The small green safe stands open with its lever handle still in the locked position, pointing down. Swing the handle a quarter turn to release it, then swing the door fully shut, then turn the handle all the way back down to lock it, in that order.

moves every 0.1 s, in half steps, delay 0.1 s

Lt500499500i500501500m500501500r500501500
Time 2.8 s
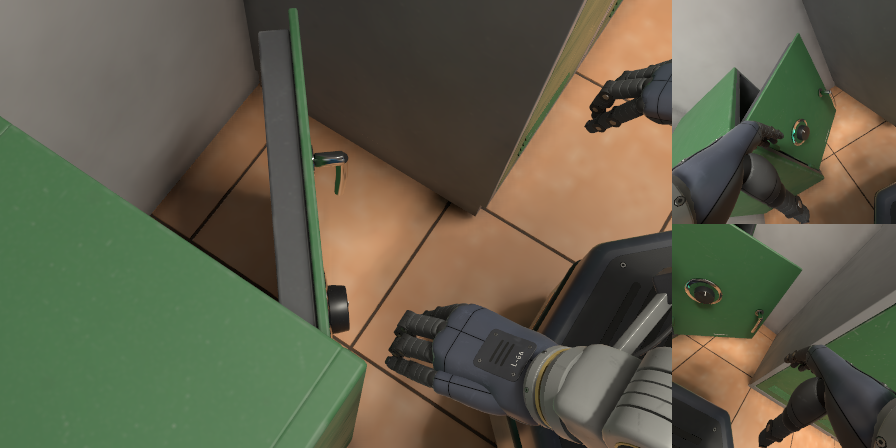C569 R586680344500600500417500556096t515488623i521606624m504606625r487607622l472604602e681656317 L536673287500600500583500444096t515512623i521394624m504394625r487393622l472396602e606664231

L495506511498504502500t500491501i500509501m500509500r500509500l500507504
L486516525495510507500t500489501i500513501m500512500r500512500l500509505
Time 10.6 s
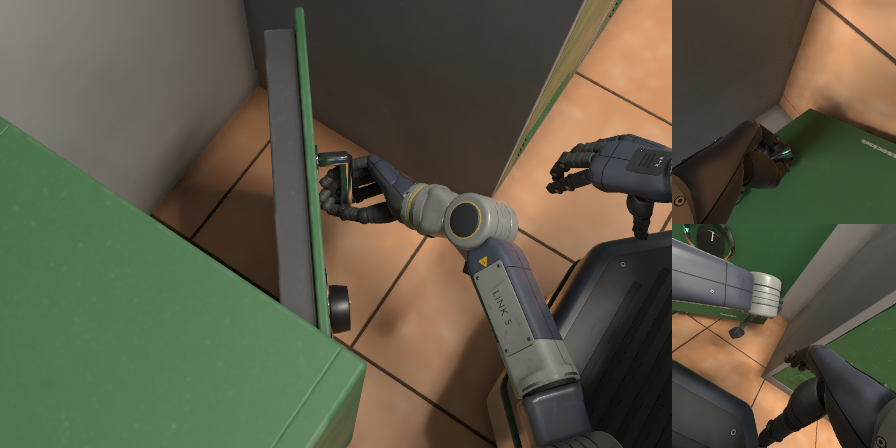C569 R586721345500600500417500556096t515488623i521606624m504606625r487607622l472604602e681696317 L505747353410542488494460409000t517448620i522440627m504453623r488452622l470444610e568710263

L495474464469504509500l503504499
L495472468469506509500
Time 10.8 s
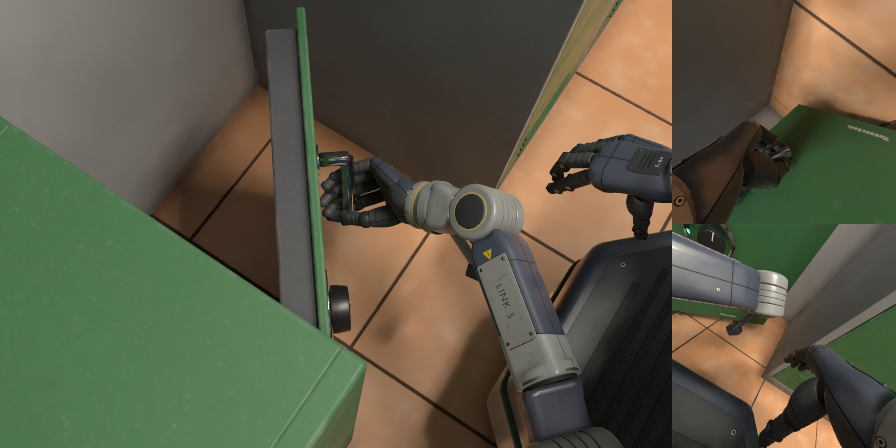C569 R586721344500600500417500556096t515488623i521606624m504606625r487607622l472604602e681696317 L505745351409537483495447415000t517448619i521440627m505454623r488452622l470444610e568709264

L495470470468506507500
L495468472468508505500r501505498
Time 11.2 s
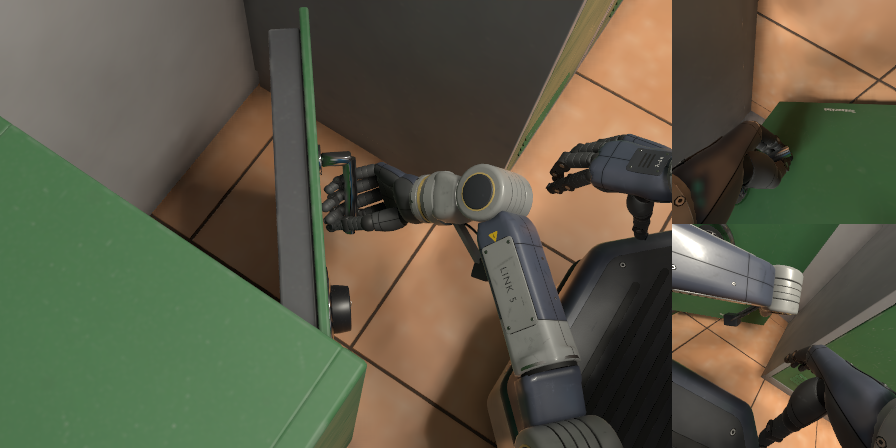C569 R586721345500600500417500556096t515488623i521606624m504606625r487607622l472604602e681696317 L506741346406527478494426433000t517447619i522440627m505454623r488453622l469443610e566708268

L494460478470510505500
L494458482470510503500
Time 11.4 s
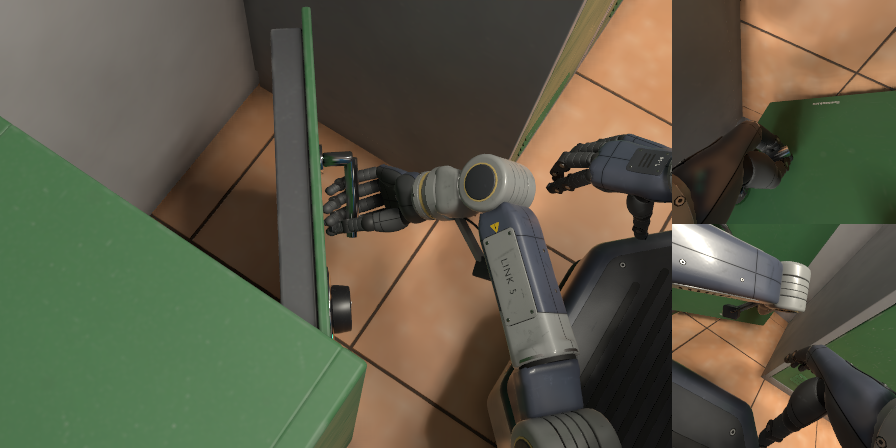C569 R586721345500600500417500556096t515488623i521606624m504606625r487607622l472604602e681696317 L506738344405523477493417444000t517447619i522441627m505454623r488455621l469443610e565707269

L493456485470510501500
L493456489470510501500
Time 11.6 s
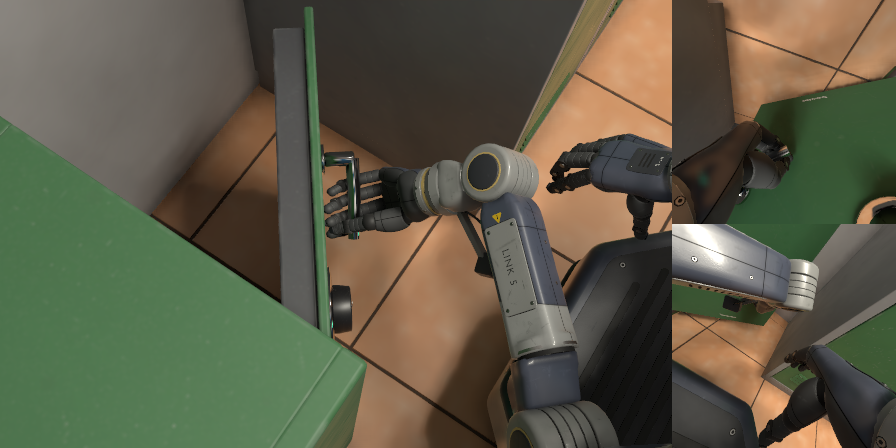C569 R586721345500600500417500556096t515488623i521606624m504606625r487607622l472604602e681696317 L506735343404519478492411456000t517447619i522441627m505454623r488455620l469443610e564707272

L493454491470512501500
L495452494470512499500
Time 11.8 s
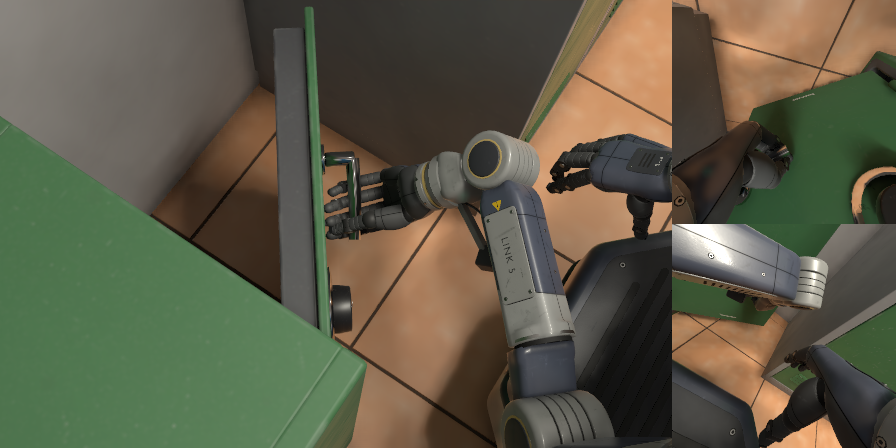C569 R586721345500600500417500556096t515488623i521606624m504606625r487607622l472604602e681696317 L506733342404516478491406468000t517447619i522441627m505454623r488455620l469443610e562705274

L496454498474510496500
L494456501478510496500
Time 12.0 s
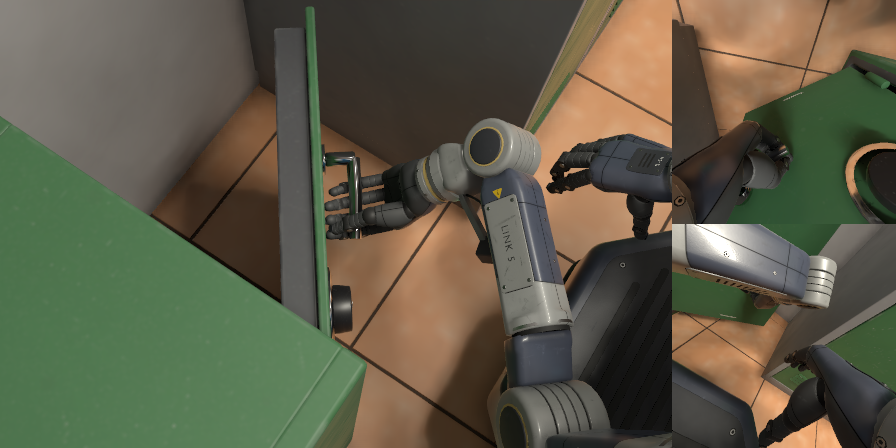C569 R586721345500600500417500556096t515488623i521606624m504606625r487607622l472604602e681696317 L506730342403514479490402482000t517447619i522442627m505454623r488455620l469443610e561704277

L494460501484508497500
L496456502492506497500
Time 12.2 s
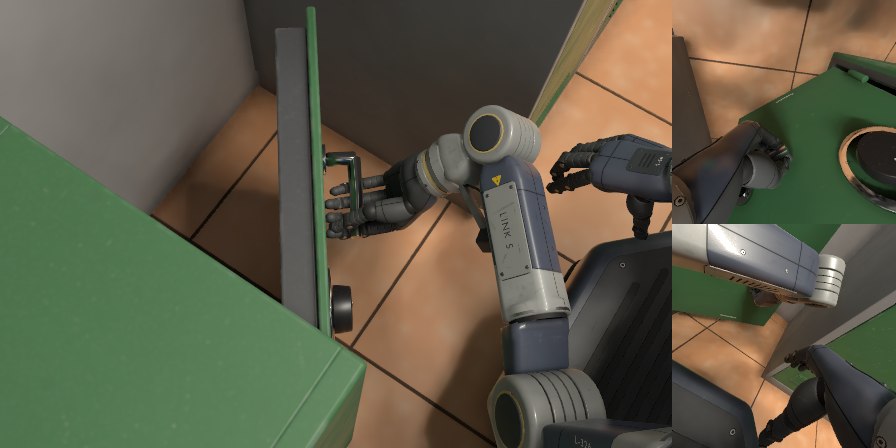C569 R586721345500600500417500556096t515488623i521606624m504606625r487607622l472604602e681696317 L506727342403513480488401493000t517447619i522442627m505454623r488455620l469443610e560702279

L496460504498506498500
L496468504504504500500
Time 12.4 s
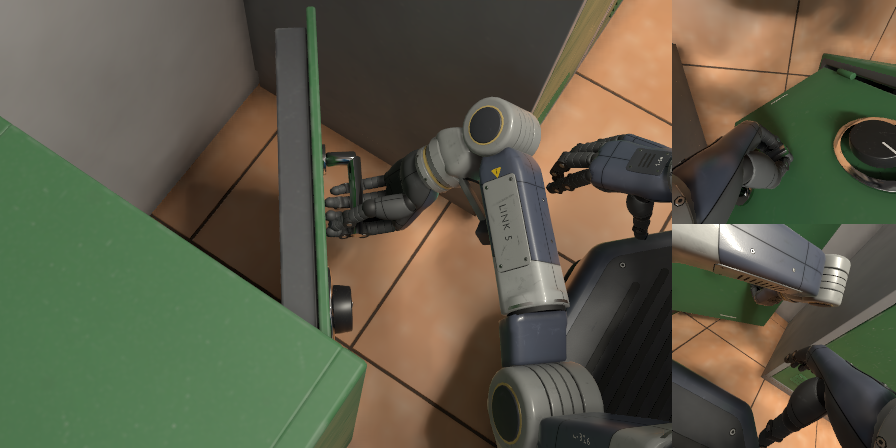C569 R586721345500600500417500556096t515488623i521606624m504606625r487607622l472604602e681696317 L506726342403512481488401500000t517447619i522442627m505454623r488455621l469442610e559702281

hold
hold
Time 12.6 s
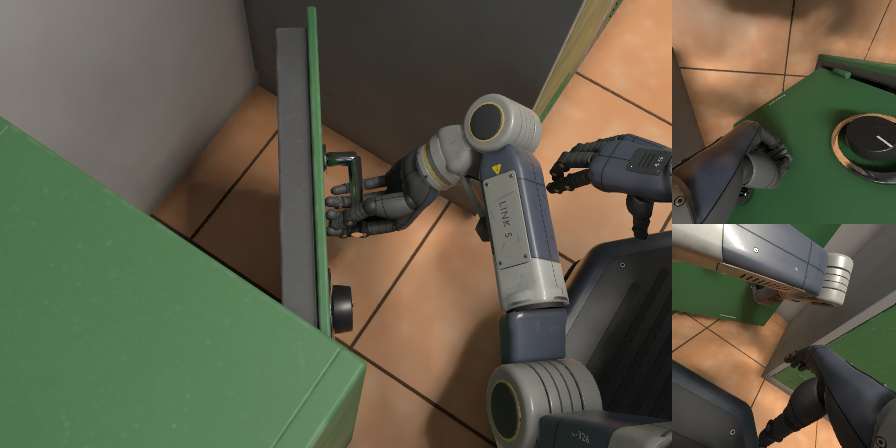C569 R586721345500600500417500556096t515488623i521606624m504606625r487607622l472604602e681696317 L506725342402512481488401502000t517446619i522441627m505454623r488455621l469441611e559701281

L476474504510498497500
L456478502510492497500
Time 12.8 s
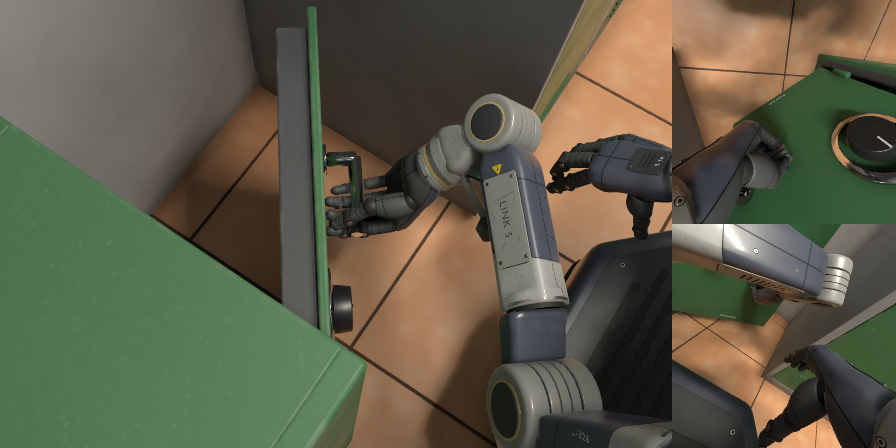C569 R586721345500600500417500556096t515488623i521606624m504606625r487607622l472604602e681696317 L506725342402511481488401502000t517446619i522441627m505454623r488455621l469441611e559701281

L436488500510486497500
L421496495510482495500
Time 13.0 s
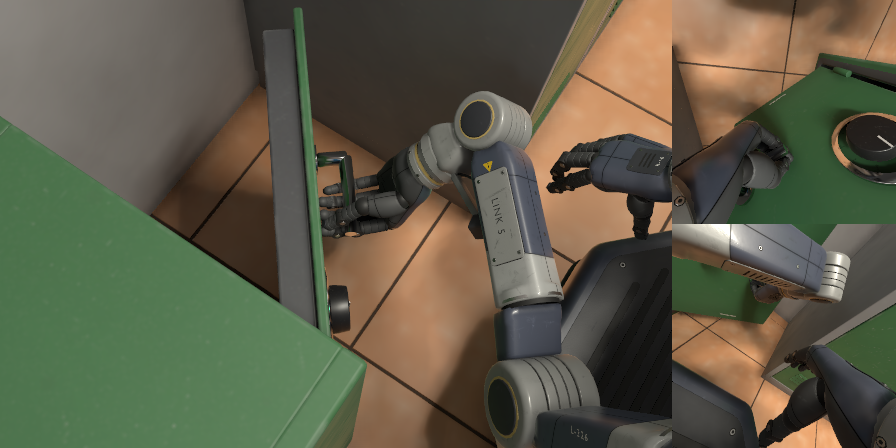C569 R586721345500600500417500556096t515488623i521606624m504606625r487607622l472604602e681696317 L502725341403512478488401501000t517447619i522442627m505454622r488455621l469442610e558700283

L408496486512476495500
L402494477512472495500i497525489
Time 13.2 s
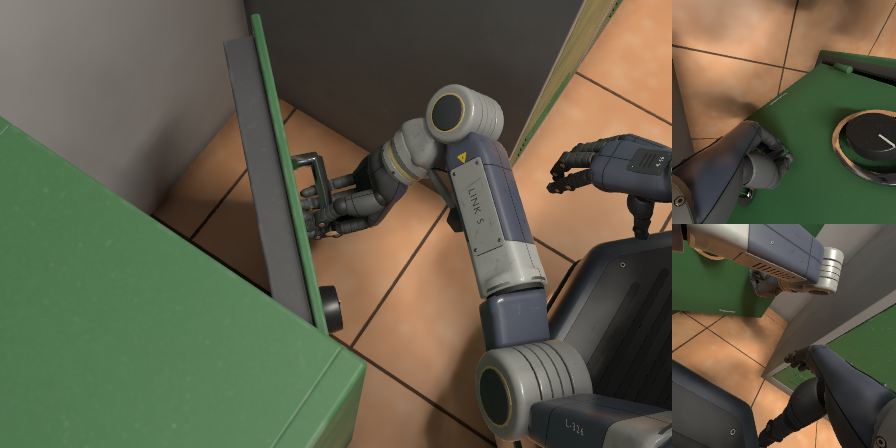C569 R586721345500600500417500556096t515488623i521606624m504606625r487607622l472604602e681696317 L495726340405513470487401499000t517447619i522443627m505454622r488455621l469443610e555697286

L403492467512470495500t503478487
L406492458512470497500i497523490l502505498
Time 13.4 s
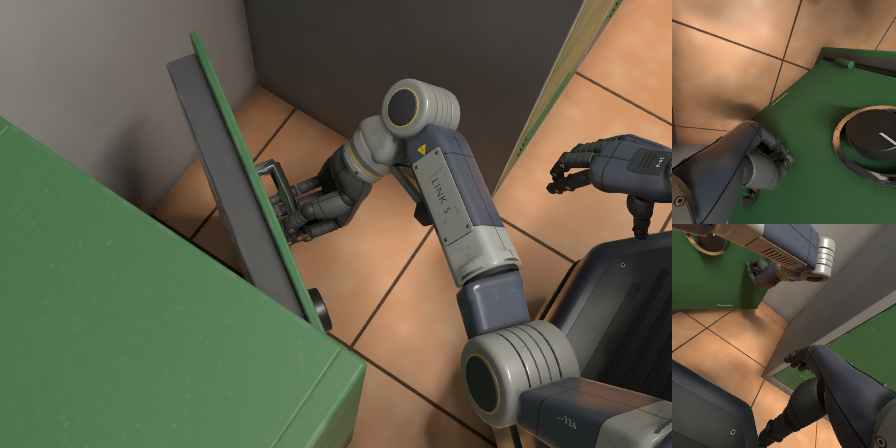C569 R586721345500600500417500556096t515488623i521606624m504606625r487607622l472604602e681696317 L485726337410515459486401495000t516448619i522444626m505454622r488454621l470443610e550693289

L418492455512474499500t504478486r501504498
L432492456510480501500t504477486
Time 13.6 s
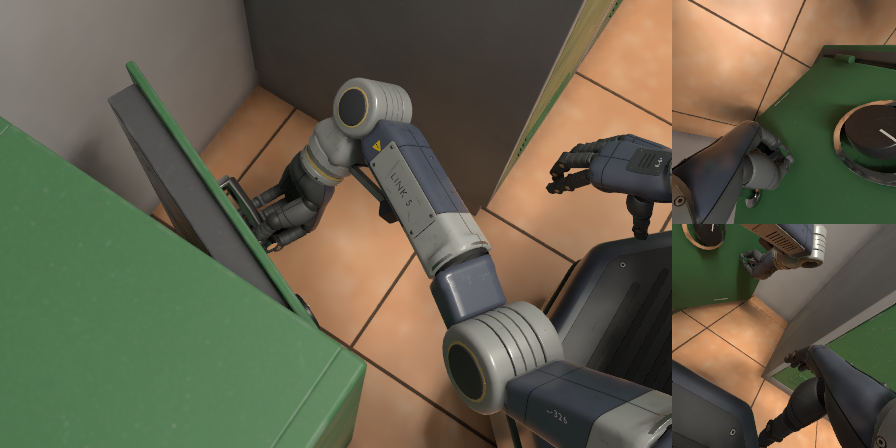C569 R586721345500600500417500556096t515488623i521606624m504606625r487607622l472604602e681696317 L476727333416518448485402491000t516448620i523445626m505454622r488454622l470442610e545688292

L446490463508486503500i497522490r501505497l501506498
L459490470508488503500
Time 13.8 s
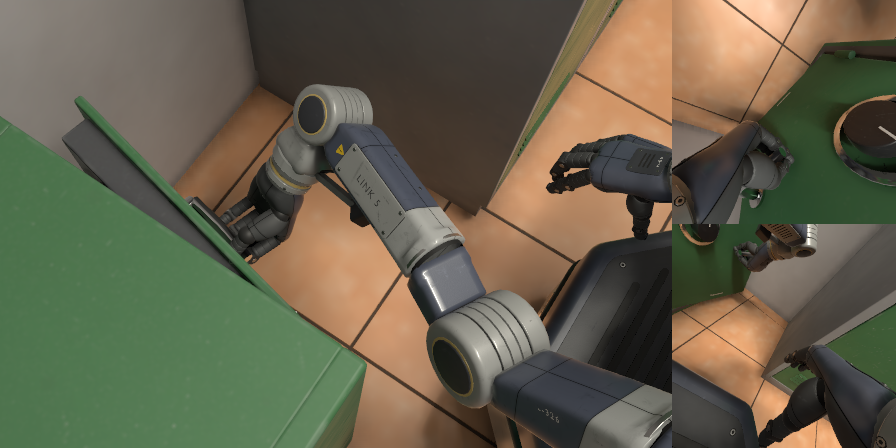C569 R586721345500600500417500556096t515488623i521606624m504606625r487607622l472604602e681696317 L469727327422520440485402487000t516449620i522445627m505455622r488453622l470441610e542685293

L468490477508492503500r501506497
L474490482506496503500
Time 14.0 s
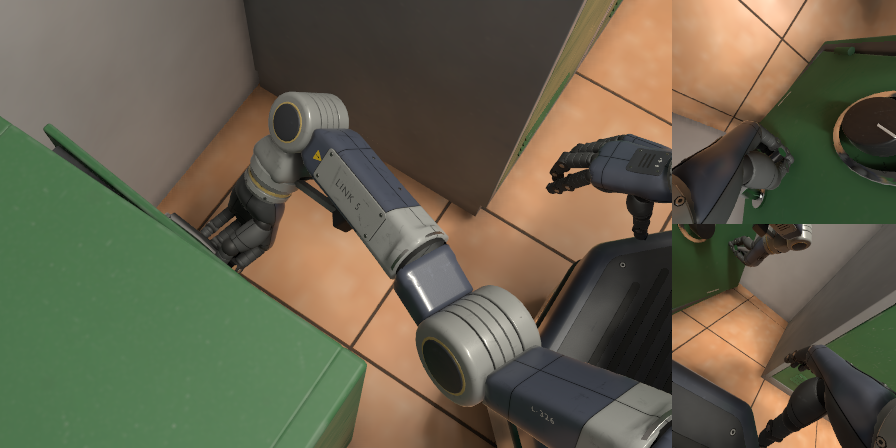C569 R586721345500600500417500556096t515488623i521606624m504606625r487607622l472604602e681696317 L466727324426521436485402485000t516449620i522445627m505455622r488453622l470440611e539682293

L481490488505500506500l501507498
L488490495505502506500
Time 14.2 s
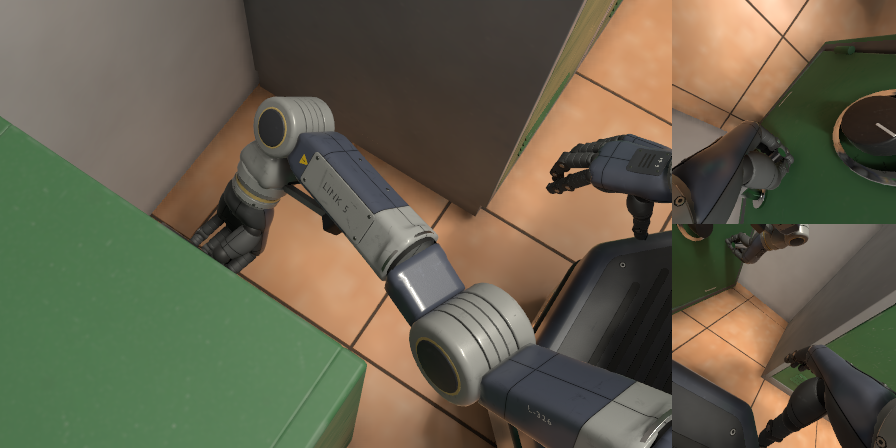C569 R586721345500600500417500556096t515488623i521606624m504606625r487607622l472604602e681696317 L463727321429522433485402484000t516449620i522445627m505455622r487452622l470440611e538681293

Lt505477486l500507498
L488490497505504506500
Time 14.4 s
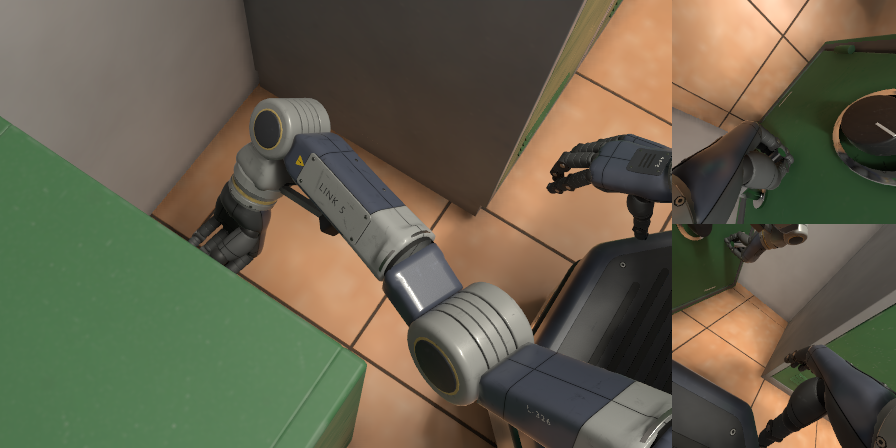C569 R586721345500600500417500556096t515488623i521606624m504606625r487607622l472604602e681696317 L463727321430522433485402483000t516449620i522445627m505455622r487452622l470440611e537681293

hold
hold
L488502497509500513500
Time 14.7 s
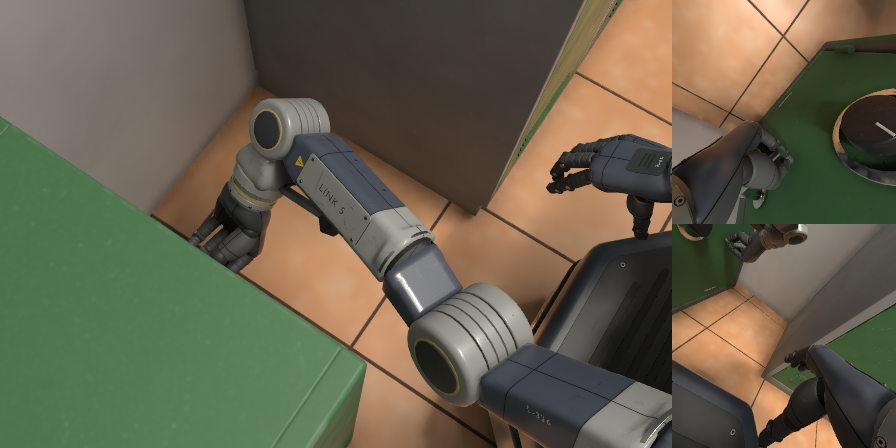C569 R586721345500600500417500556096t515488623i521606624m504606625r487607622l472604602e681696317 L463727321429522433485403483000t516449620i522445626m505455622r487452622l469440611e537681293

L488514499514498519500
L488530503518498520500t504477486i497523489r501505498l503508498
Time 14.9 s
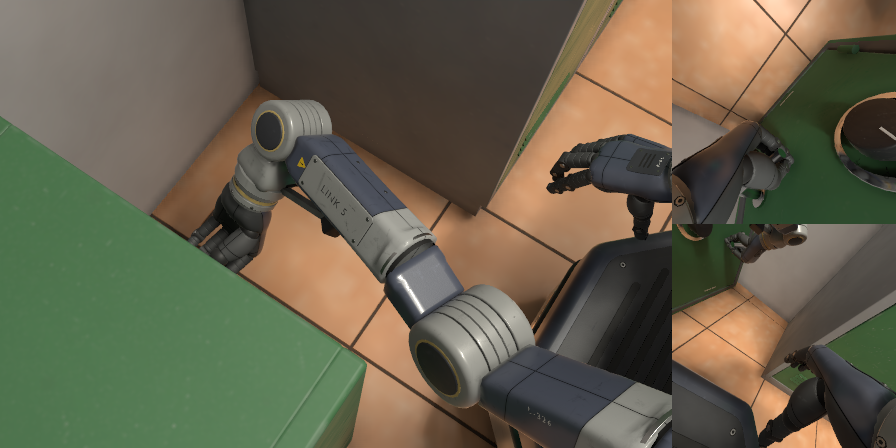C569 R586721344500600500417500556096t515488623i521606624m504606625r487607622l472604602e681696317 L463728321430521432489403481000t516450620i522446626m505455622r487453621l470440610e538681293

L487544507520496522500
L487552509524492524500
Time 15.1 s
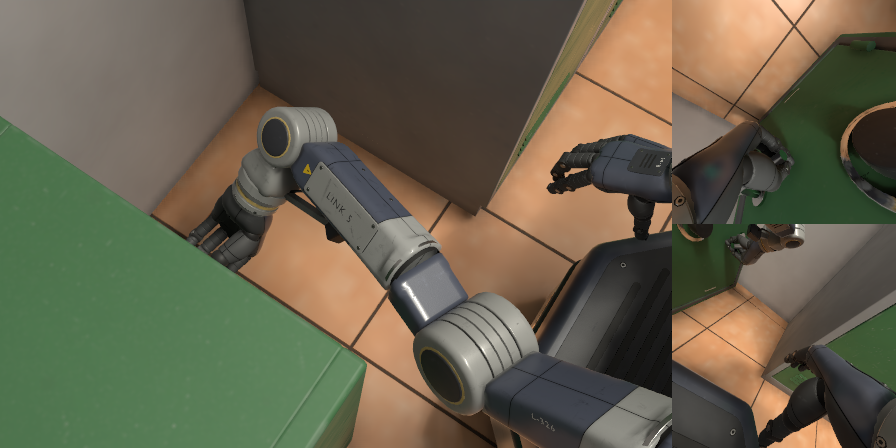C569 R587721344500600500417500556096t515488623i521606624m504606625r487607622l472604602e681696317 L463730321429521432496403475000t516452620i522449625m505457621r488456620l473442610e539683291

L487552509526490526500
L487546511526490526500
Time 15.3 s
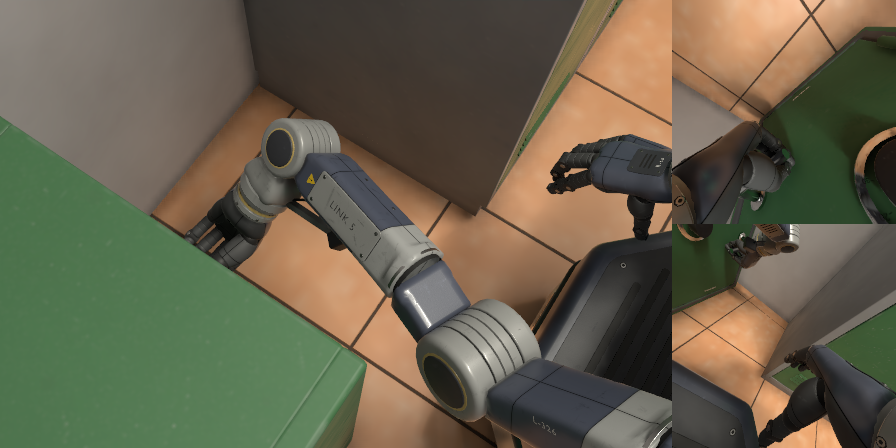C569 R586721344500600500417500556096t515488623i521606624m504606625r487607622l472604602e681696317 L461734322430521432505406466000t516452620i523450625m505457621r488457620l473446609e539685290

L487540513526490524500
L487534515526490524500
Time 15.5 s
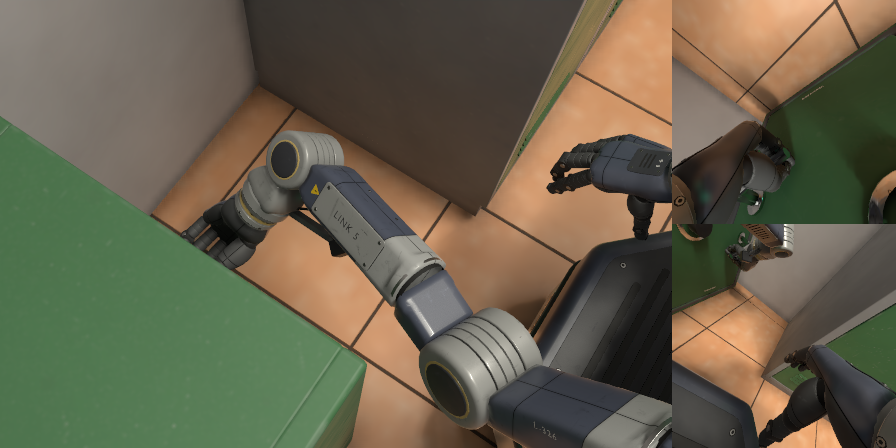C569 R586721345500600500417500556096t515488623i521606624m504606625r487607622l472604602e681696317 L460737323431522431514411457000t516452620i523449625m505457621r488458620l473448609e540687289

L488530519528490522500i496519490
L488528521530490519500
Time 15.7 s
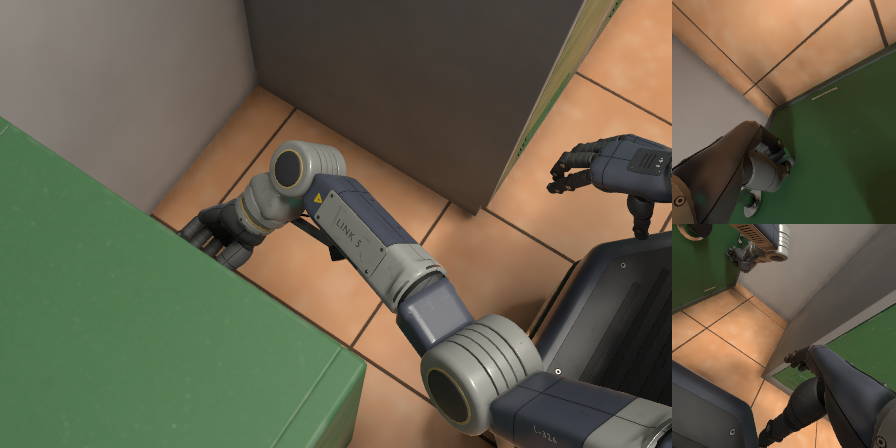C569 R586721345500600500417500556096t515488623i521606624m504606625r487607622l472604602e681696317 L459740324432523431523417449000t516452620i523449625m505457621r488458620l473448609e541688287

L490524525532492517500
L488530525532492515500
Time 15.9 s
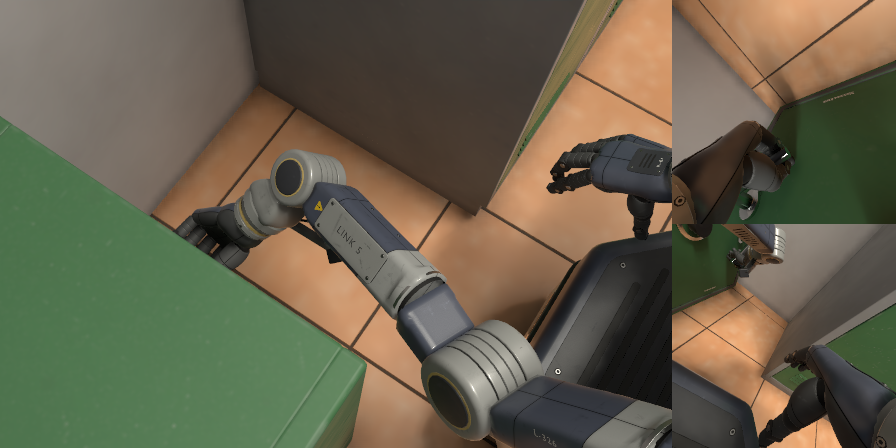C569 R586721345500600500417500556096t515488623i521606624m504606625r487607622l472604602e681696317 L457743325433527431530425441000t516451620i523448626m505457621r488458620l473448609e541689286

L486528527533494513500
L489514531533494513500
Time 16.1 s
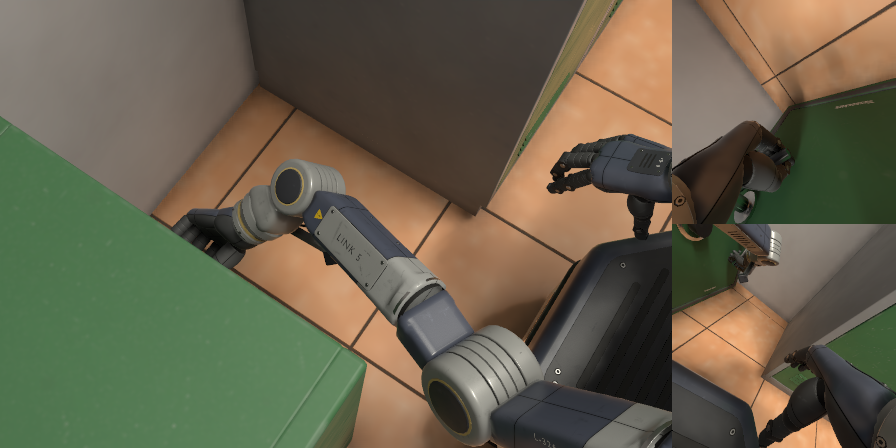C569 R586721345500600500417500556096t515488623i521606624m504606625r487607622l472604602e681696317 L455745326433531433535434434000t516452620i523448625m505457621r488458619l473448609e541690285

L487510529533492513500
L485508533533492515500
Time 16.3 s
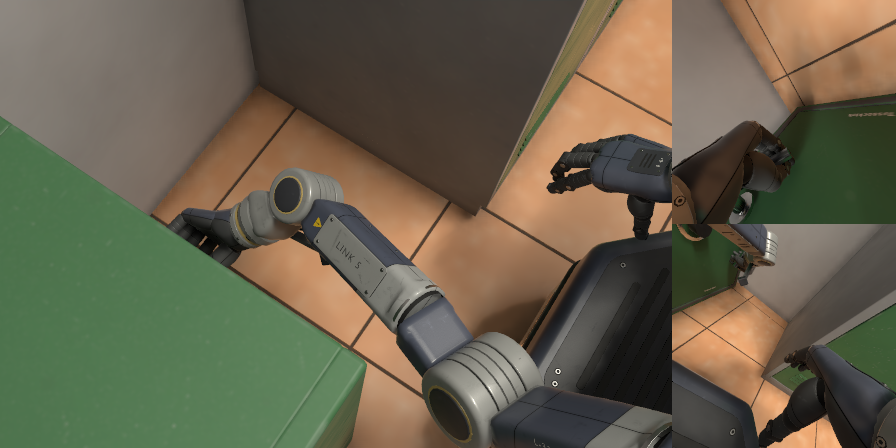C569 R586721345500600500417500556096t515488623i521606624m504606625r487607622l472604602e681696317 L454747328433536436539444427000t516452620i523448625m505457621r489461617l473448609e541691284

L483506536533490515500r499495503
L481502538535490513500
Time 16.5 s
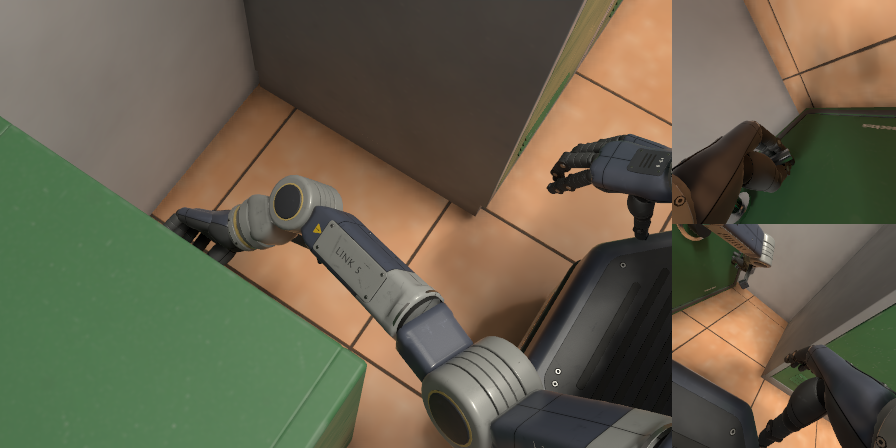C569 R587721344500600500417500556096t515488623i521606624m504606625r487607622l472604602e681696317 L452748329433540438544455423000t516452620i523449625m505457621r490464615l473448609e541692283

L479496538537492513500
L480488540537494513500r498491506
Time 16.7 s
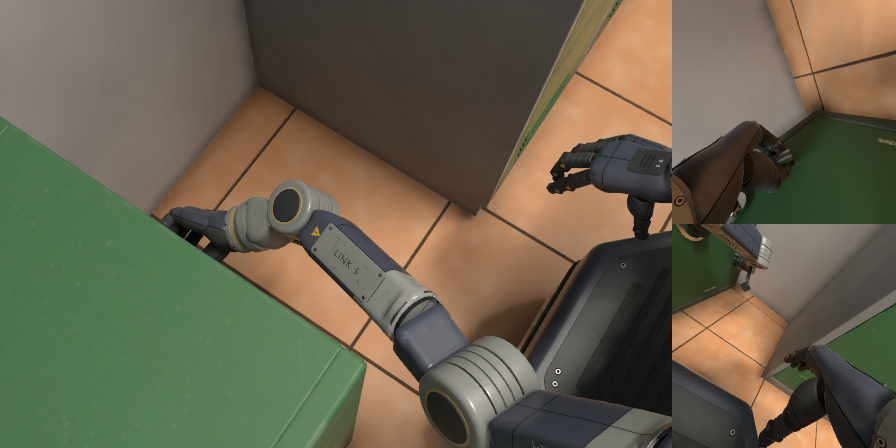C569 R586721344500600500417500556096t515488623i521606624m504606625r487607622l472604602e681696317 L450749331433545441549467419000t516453620i522449625m505457621r491466613l473448609e541691283

L480482542535494511500
L480476542533496509500r497488509
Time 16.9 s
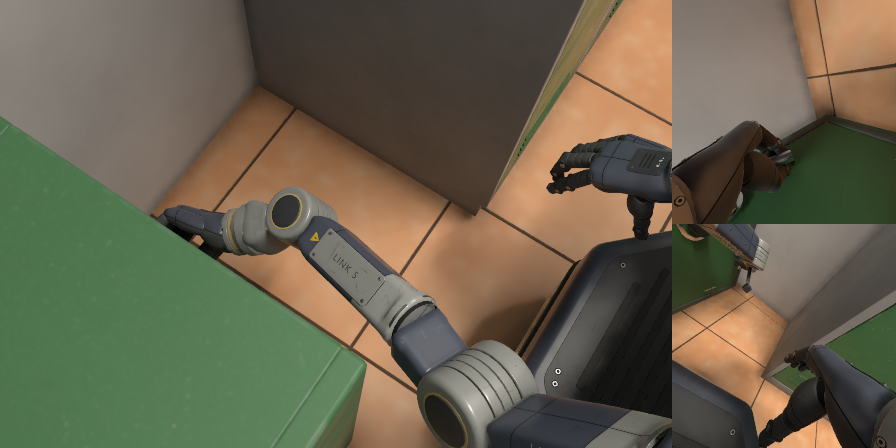C569 R586721344500600500417500556096t515488623i521606624m504606625r487607622l472604602e681696317 L448750333432549445552479417000t516453620i522449625m505457621r491468611l473448609e540692282

L482472542531498507500
L485468537527500506500
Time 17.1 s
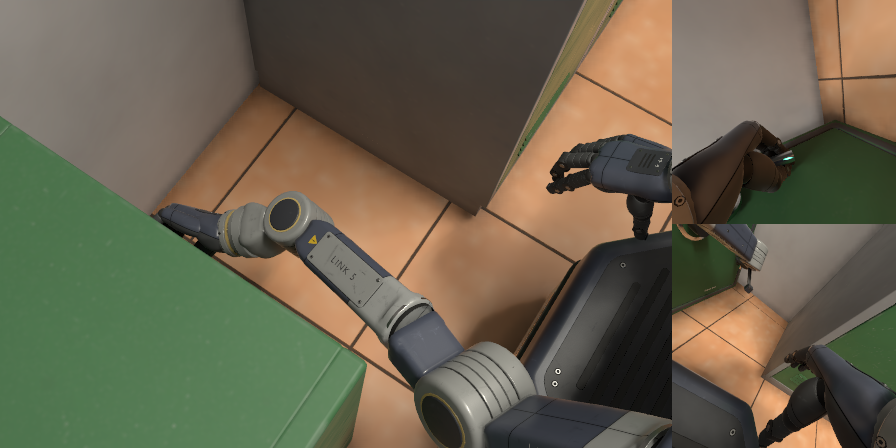C569 R586721345500600500417500556096t515488623i521606624m504606625r487607622l472604602e681696317 L446750334431552449554489416000t516453621i522449625m505457621r491469609l473448609e540691281

L489468535518502504500
L491468535512502503500
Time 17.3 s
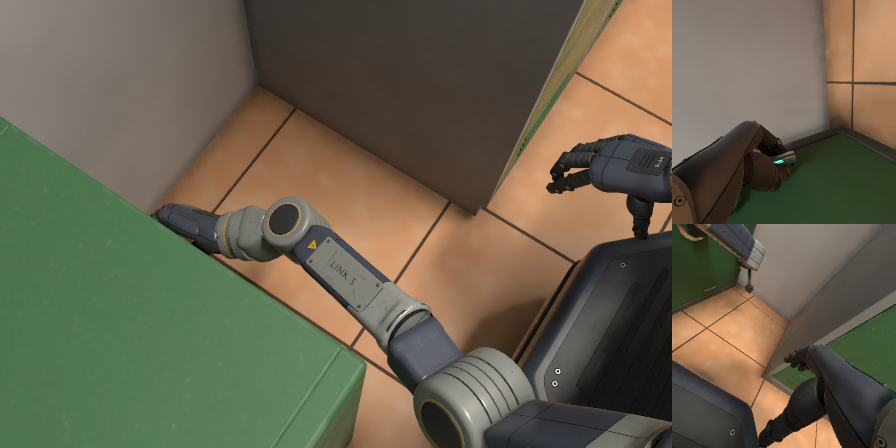C569 R586721345500600500417500556096t515488623i521606624m504606625r487607622l472604602e681696317 L445750335431554453554496416000t516453621i522449625m505458621r492470609l473448608e539692280

hold
hold
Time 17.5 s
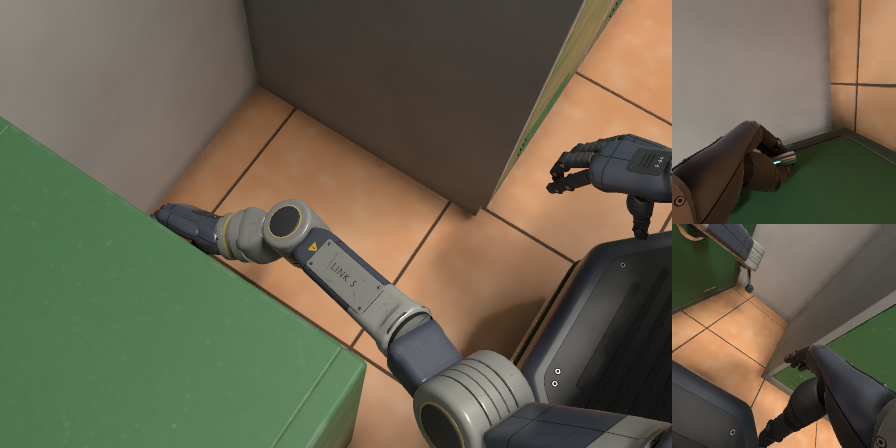C569 R586721345500600500417500556096t515488623i521606624m504606625r487607622l472604602e681696317 L445750335430555454554499416000t516454621i522449625m505458621r492470609l474449608e539692279

hold
L491470533
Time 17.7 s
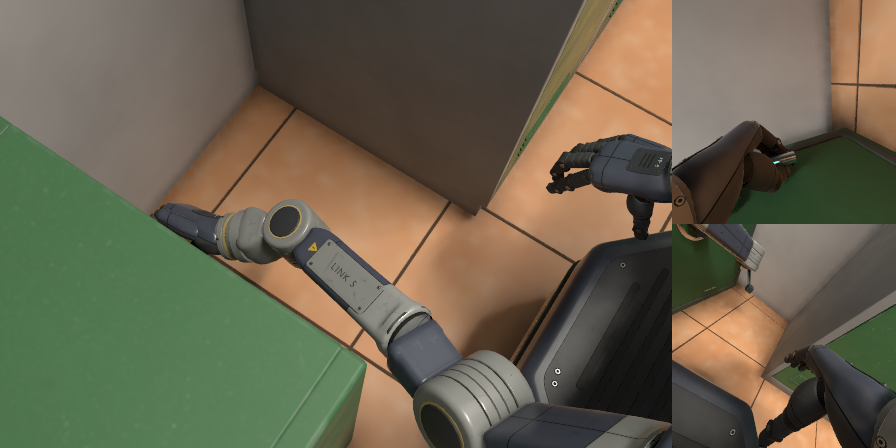C569 R586721345500600500417500556096t515488623i521606624m504606625r487607622l472604602e681696317 L445750335430555454554499416000t516454621i522449625m505458621r492470609l474449608e539692279

L489468535
hold
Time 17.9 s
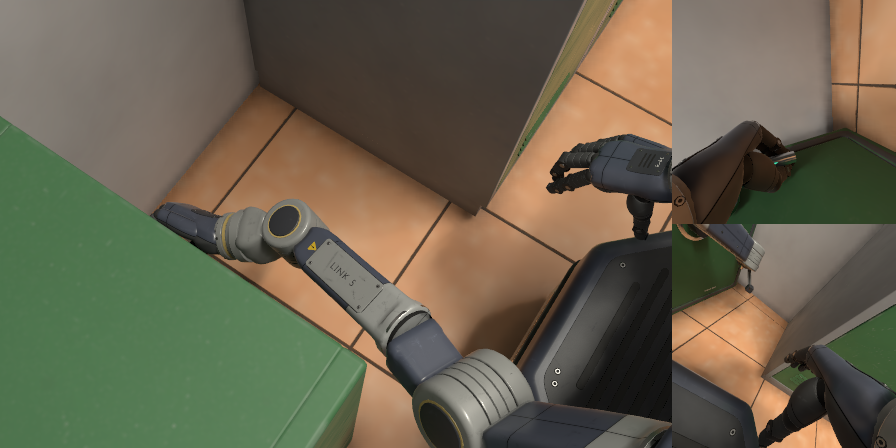C569 R586721344500600500417500556096t515488623i521606624m504606625r487607622l472604602e681696317 L444750336430555454554499416000t516454621i522449625m505458621r492470609l474449608e539692280

L489468535
hold
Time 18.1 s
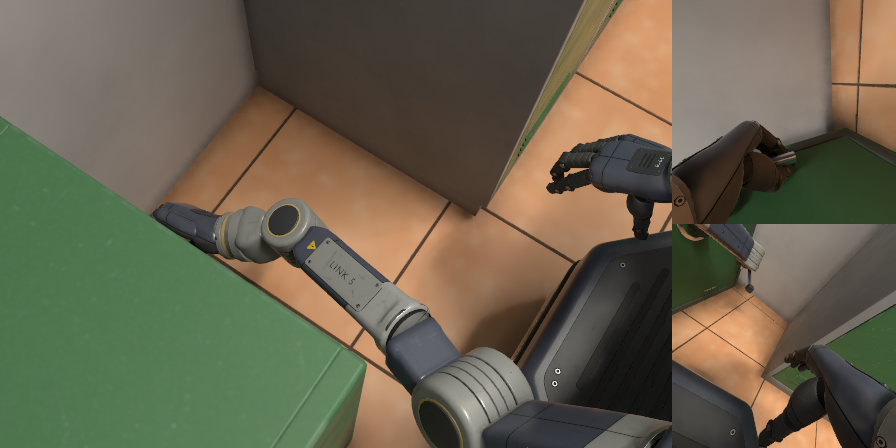C569 R586721344500600500417500556096t515488623i521606624m504606625r487607622l472604602e681696317 L444750336430555454554499416000t516454621i522450625m505458620r492470609l474449608e539692280

hold
L496480526t504472486i497518491r497490508
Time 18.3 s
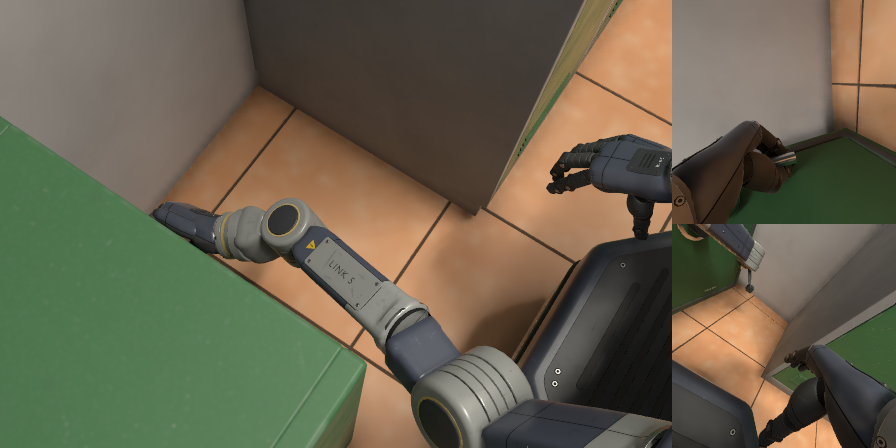C569 R586721344500600500417500556096t515488623i521606624m504606625r487607622l472604602e681696317 L444750336430555454554499416000t516454621i522450625m505458620r492470609l474448608e539691280

L504480520t501490498i499503499m499486506r495476513l496488503
L511480515t500525507i500472505m500457509r492450517l496465502
